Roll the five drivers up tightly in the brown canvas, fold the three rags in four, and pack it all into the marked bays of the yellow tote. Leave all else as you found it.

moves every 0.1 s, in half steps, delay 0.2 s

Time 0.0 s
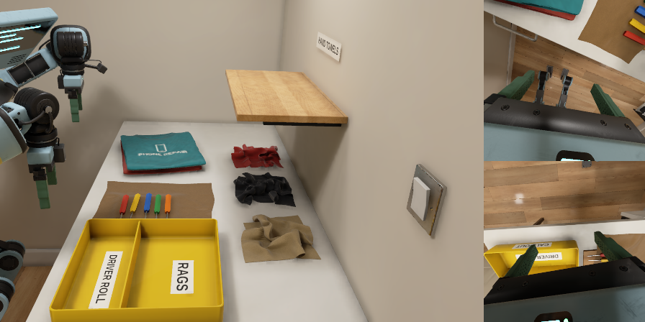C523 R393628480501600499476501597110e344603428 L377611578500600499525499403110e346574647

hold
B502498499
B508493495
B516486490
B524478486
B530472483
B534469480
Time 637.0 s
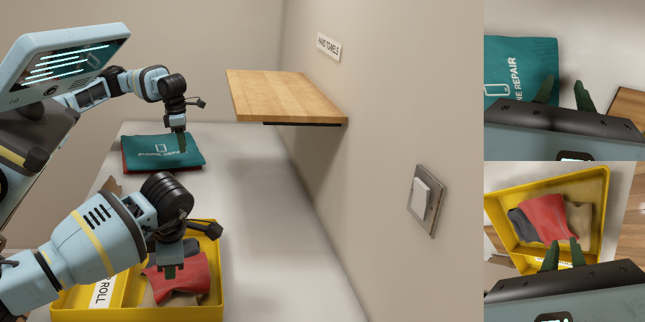C523 R469642431496594534519534408021e408613371 L456641592517599502511500401040e386598639

B451479500
B459482500
B470487500
B485494500
hold
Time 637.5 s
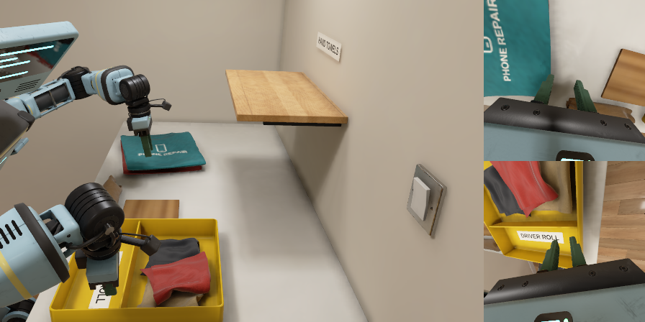C523 R443641417497594534520534408021e384613358 L430640578517598502511501401040e362598625

hold
hold
hold
hold
hold
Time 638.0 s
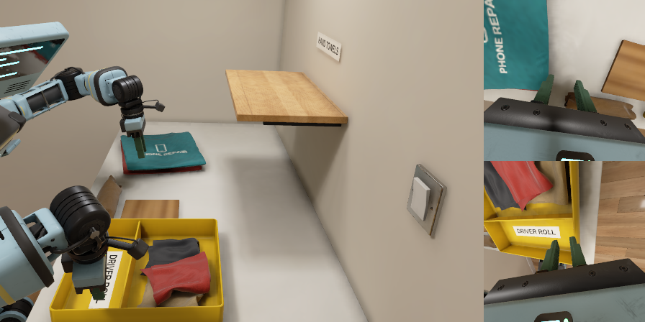C523 R440642415496594534520534408021e380613356 L427641577517598502511500401040e358598624

R500500503 L500500500500500500503
R497498513499506502500 L498498499500506500500
R493494529496514502504 L495498496502512501500
R489492546493522505500 L491498495502520504500
R485492559492528506505 L491498492502526504500
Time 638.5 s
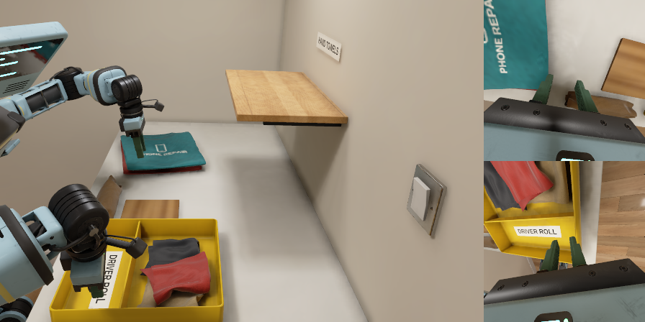C523 R439641417497594533516533407021e380613356 L427640576517598502508501400043e358598623

R484492563491532508500 L491498492502528504500
R484494563491532508500 L490498494505530504503
R484494563491532508500 L488498492505530504500
R484494563492532506505e535484530 L488498492502528504500
R484496563492532506500e536482534 L488498492502528504500
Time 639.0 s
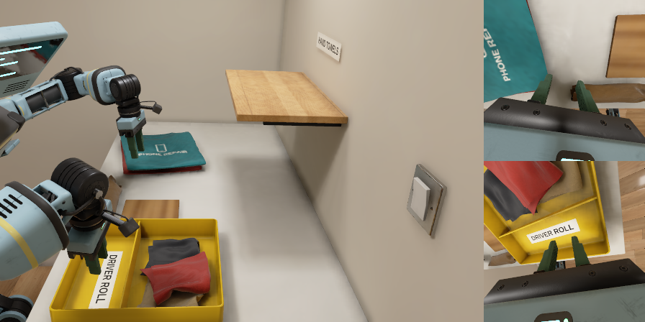C523 R435639433500597526489525404028e388611362 L424640574514599501483504402046e358598623

R483496565491532508500e540482543 L488498492503528505500e503496497
R483496565491532508500 L489498491505528504500e501492498
R483498565492532506505 L488500492503528503503e501496498
R483500562492532506500 L487502494502528504500e501500498
R484500563492530506500 L488500492502528504503e501498498
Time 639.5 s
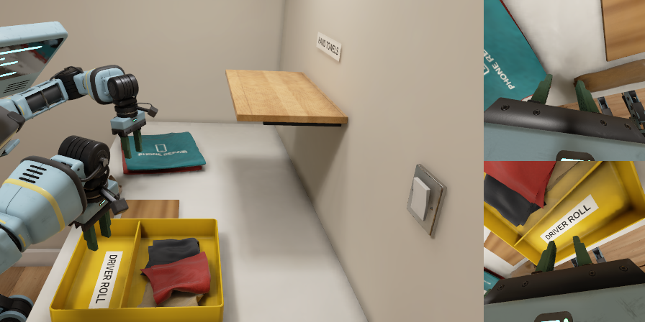C523 R431638450501598517459516410038e398607372 L421639572510599501457505410046e359597623

R483500565491532508500 L487500491502530504500
R482498566492532506505 L488500492502530504500
R482502572496532505500 L488502492502530504500
R484502576496534502504 L488500489502532504504
R484502582496534502500 L488502489500534503500
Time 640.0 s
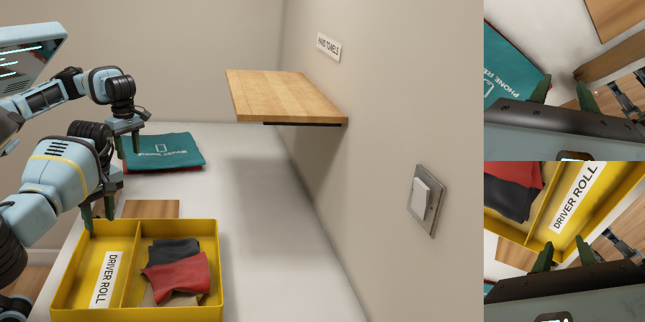C523 R426638468499600510434507425043e408602388 L417639570507600500434505425050e359597623

R484504587496534502503e524478582 L488504489500534503500
R483506589496532502500 L487504491500532503500
R483506586496532502503 L488504489502532501503
R483510580496534502500 L488508489500532503500
R484510573496534502503 L487508491502532504500
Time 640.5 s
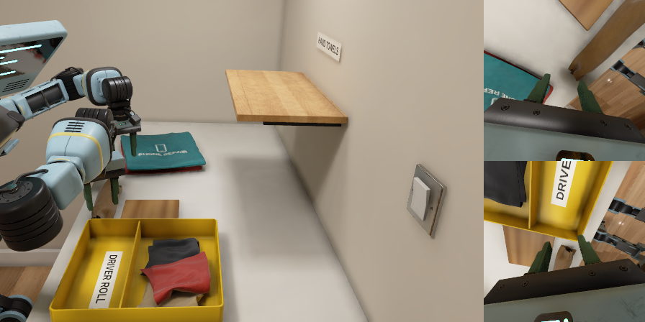C523 R421639491500600505414503449054e414598410 L414640567504600499414503449057e360598623

R481512564496532502500 L484510491502534504500
R481514552497532500503e498492557 L483512493500534503503
R481516537497534500500e497492540 L481514494500532503500e495502503
R482518524496532502505 L480516496500530503504e490496505
R482528511499518502500 L481526497502520501500e492506506
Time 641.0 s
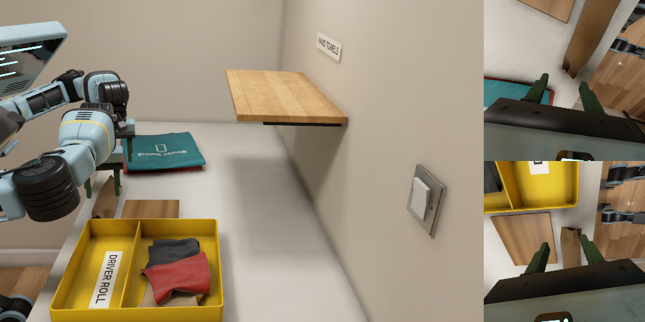C523 R416643508500600501402501478059e415596430 L410643565501600500402501478060e360600623

R483536501500506500500 L483534498
R491524498 L491524498
R497510497
hold
R500500500
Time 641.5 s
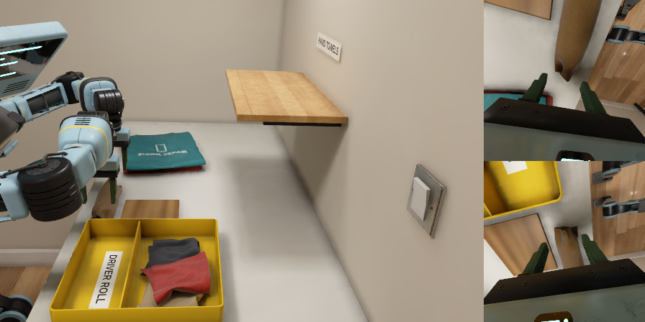C523 R412649510500600500400500490064e415598433 L406649564500600501400500490064e358601624

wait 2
R499506502 L502508501
R499516502500500500504 L500516503
R497526503 L500526503499500502500
R497532503500500500505 L502532501
R496534502 L503534500
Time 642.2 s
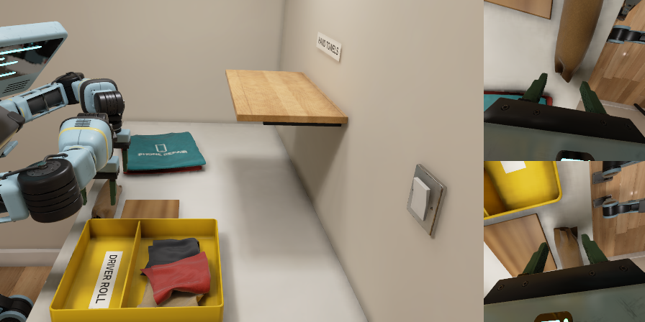C523 R412651510500600500401500490065e416599433 L406651564500600500401500490064e358602624

R497534500 L500534500
R500534500 L500534500
R500534500 L500536500
R500528500 L500528500
R500520500 L500520500
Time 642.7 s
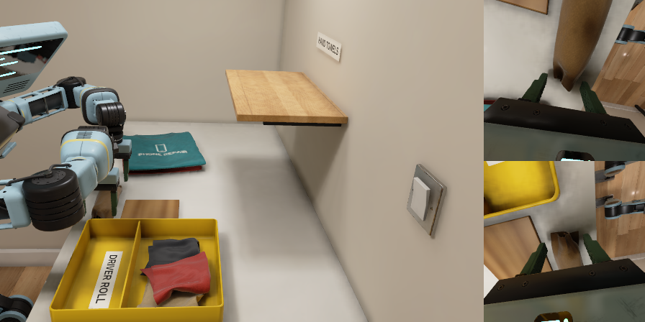C523 R411660511500600500401500490070e416605434 L407660564500600500401500490064e358606624

R500510500
hold
L500500500
hold
hold
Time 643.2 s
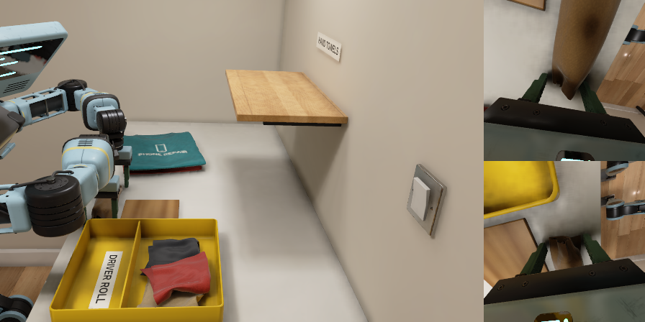C523 R411664511500600500401500490070e416607434 L407664564500600500401500490064e358608625

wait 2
L500502500
R500502500 L500504500498498499500
R500504500
R500506500 L500502500
R500506500 L501504498
L500504500
R500502500 L500502500
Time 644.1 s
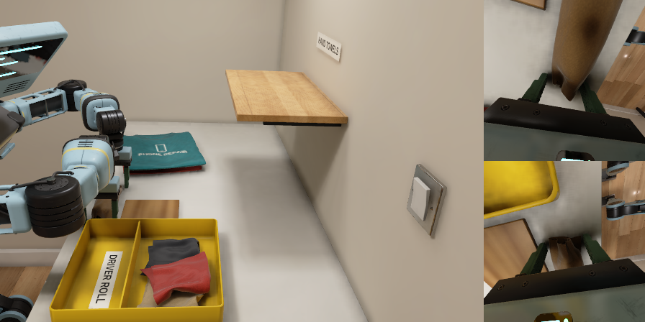C523 R411665511500600500401500490070e416608434 L407665564500600499401500489064e358608625

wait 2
R500502500 L500502500
R500504500
R500504500 L500504500
R500504500
R500506500
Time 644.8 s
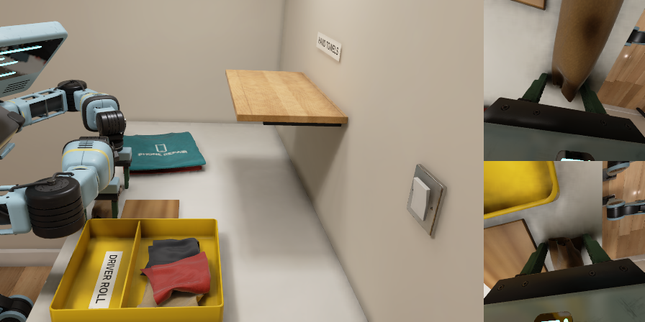C523 R411666511500600500401500490070e416608434 L407665564500600499401500489064e358609625

R500506500500500503500
hold
hold
R500506500499500502493 L500504500500500500494
hold
R497504500
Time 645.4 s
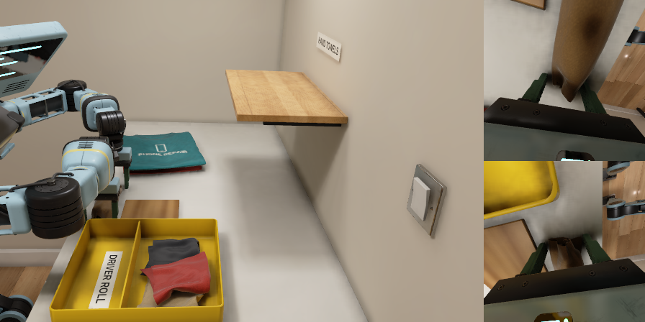C523 R411666511500600500401500490070e417608434 L407665564501600499401501489064e358609625

hold
R497504500500500503492 L500504500500500500493
hold
hold
hold
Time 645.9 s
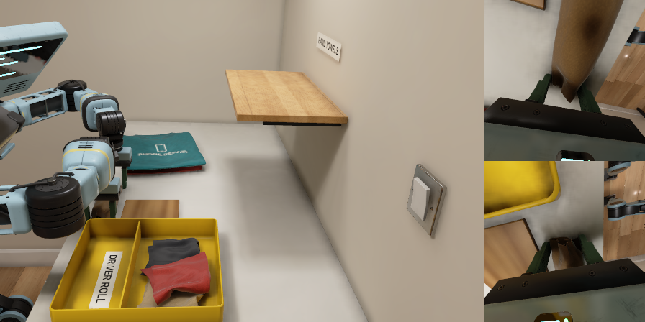C523 R412666511501600500401501490056e416608434 L407665564501600499401501489051e358609625

R497506500500500503493 L500502500500500500494
hold
L500504500
R497504500
R497504500500500503492 L500504500500500500493
hold
R497506500
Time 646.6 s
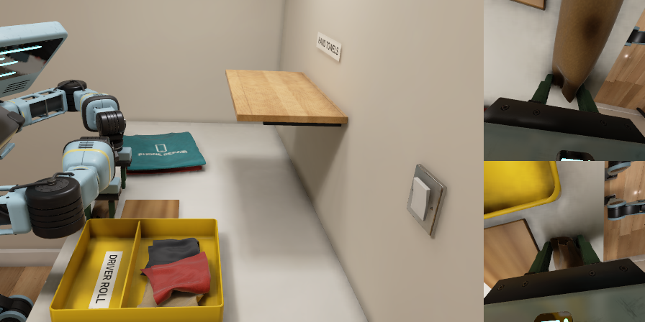C523 R412666511501600500401501490043e416608434 L407665564501600499401501489039e358609625

L499502502
R497504500500500503493 L499502502500500500494
hold
L498504499
R497506500
R497506500500500503492 L498504499500500500494
hold
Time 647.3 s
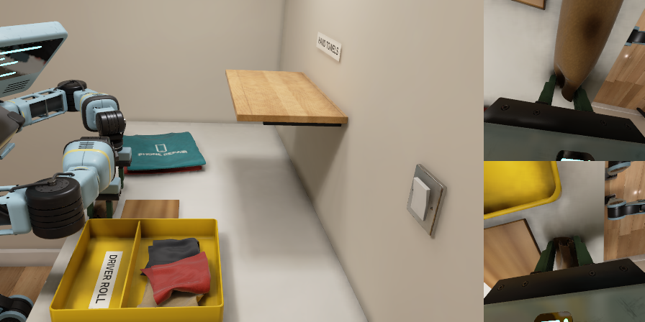C523 R412666511500600500400500490036e417608434 L407665564501600500401501489031e358609625

R496504499
L500502500
R497504500499500502492 L500502500500500500494
R497506500
L500504500
hold
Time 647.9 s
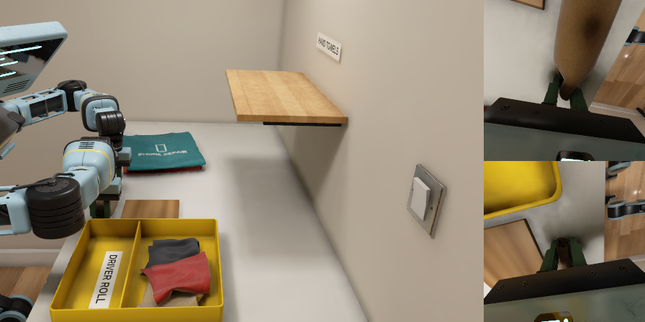C523 R412666511501600500401500490021e417608434 L406665564501600500401501489019e358609625

R500500500500500500500 L500500500
hold
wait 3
R500498500500500500490 L500498500500500500490
R500496500500500500490 L500496500500500500490
R500496500500500500490 L500496500500500500493
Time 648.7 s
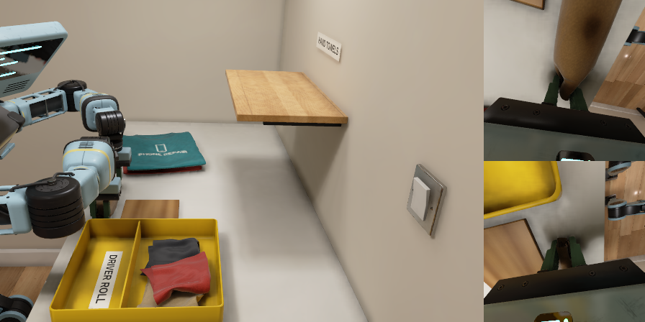C523 R412666511501600500401501490020e416608434 L406665564501600500401501489019e358609625

R500498500500500500495 L502498501500500500495
R500500500500500500495 L502500501500500500495
L500500500500500500495
hold
hold
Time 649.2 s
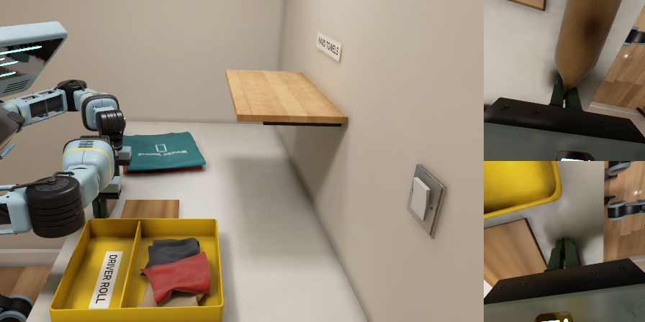C523 R412665511501600500401501490005e416608434 L406665564501600499401501489005e358608625

R500500500500500500490
hold
hold
hold
R501498498 L499498502
